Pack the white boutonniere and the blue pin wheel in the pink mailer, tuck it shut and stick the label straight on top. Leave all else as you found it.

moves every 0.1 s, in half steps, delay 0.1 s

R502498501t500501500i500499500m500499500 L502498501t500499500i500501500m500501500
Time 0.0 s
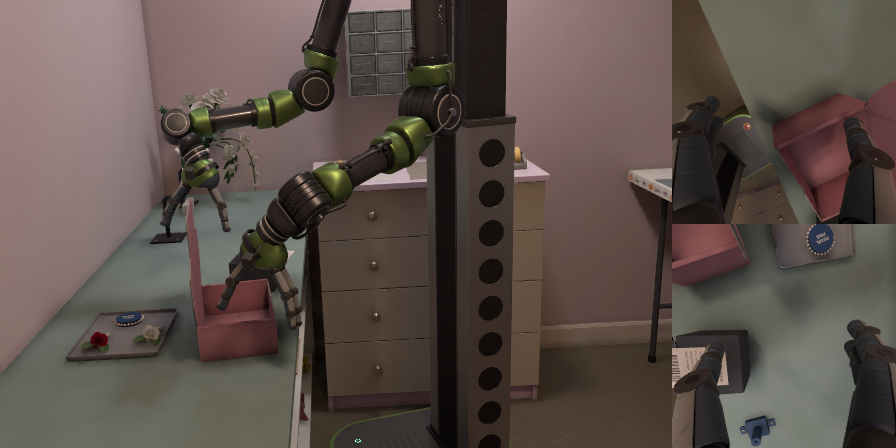C516 R412610651485595474401487510126t500425646i512574647m488574647e485538692 L459626548484598493408488536126t500575645i512426647m488426647e548544597

R496494495496502503500t500509500i500491500m500491500 L501498498498506504500t500491500i500509500m500509500
R489486487491506504500t500512500i500488500m500488500 L501496498493516510500t500488500i500512500m500512500
R479474475486512506500t500511500i500489500m500489500 L500494496487526516500t500489500i500511500m500511500
R471466469480514508500t500510499i500490499m500490499 L500492496485532519500t500489500i500511500m500511500
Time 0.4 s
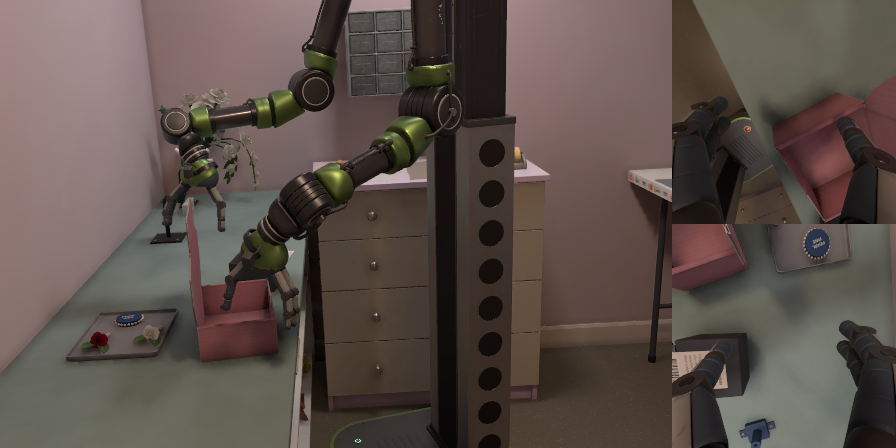C516 R411608650482594471402486513109t500436646i512562647m488562647e485538692 L459625548480597491411485543109t500564646i512437647m488437647e548543598

R464458461475516509500t500511500i500489500m500489500 L499490493484534521500t500489500i500511500m500511500
R458452455472514510500t500511500i500489500m500489500 L501490494482536520500t500489500i500511500m500511500
R454444450473512508500t500503500i500497500m500497500 L501492494482536522500t500489500i500511500m500511500
R454440450476508507500t500513500i500490500m500490500 L502492492482536522500t500489500i500511500m500511500
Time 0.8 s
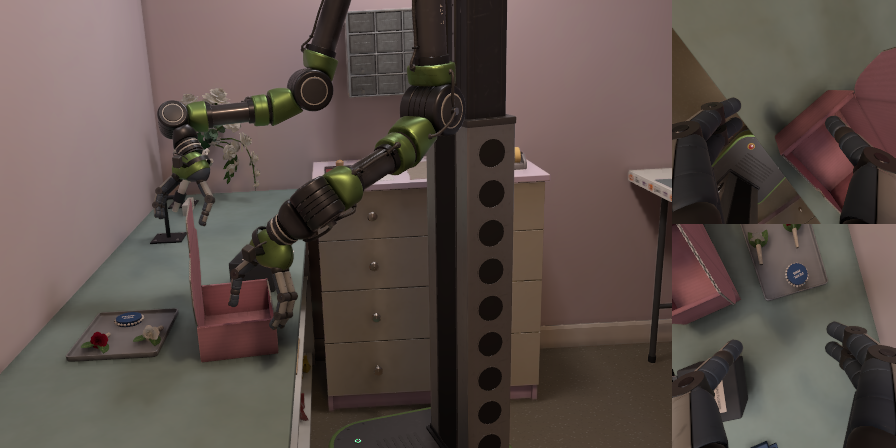C516 R405602643476589461404484522087t500447646i512551647m488551647e484538692 L459624547468594487422481559087t500553646i512449647m488449647e548543599

R455438449478504507500t500501500i500499500m500499500 L500492491482534522500t500489500i500511500m500511500
R458438448481502506500t500512500i500490500m500490500 L500490491480534521500t500489500i500511500m500511500
R458438443482502504500t500498500i500501500m500501500 L499492493478534520500t500489500i500512500m500512500
R459438442482500504500 L499492493478534520500t500488500i500512500m500512500
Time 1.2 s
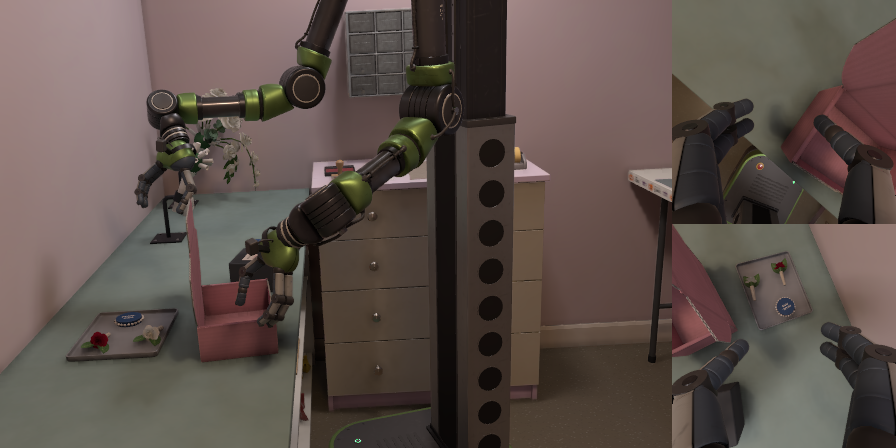C516 R397592634472583451405483527073t500455646i512545647m488545647e480536690 L458623545454587485438480576061t500540646i512461647m488461647e548543599

R459440442482500504500 L499492493477534522500t500495499i500503499m500503499
R459440442483500502500 L500490491477532522500t500486497i500511498m500511498
R459440444483500502500 L500492491477532522500t500495499i500504499m500504499
R459438442481500501500 L500490491477532522500t500488497i500510498m500510498
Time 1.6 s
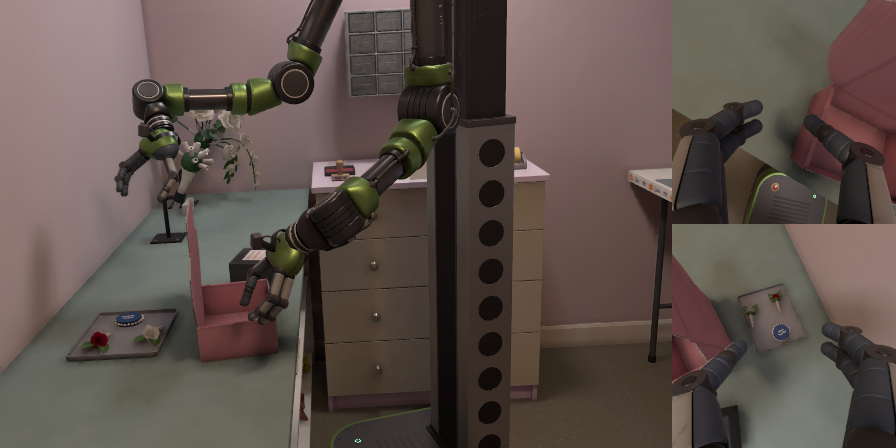C516 R388581623470576443406485529080t500451646i512548647m488548647e471532686 L457621544439578485458485590035t500526644i512473646m488473646e547544598

R461442445481500501500 L500492491475532521500t500504501i500499501m500499501
R463444446484500500500 L499492493474530523500
R469454456486500501500 L499494493475528521500
R476462464488500501500 L499494493478524520500
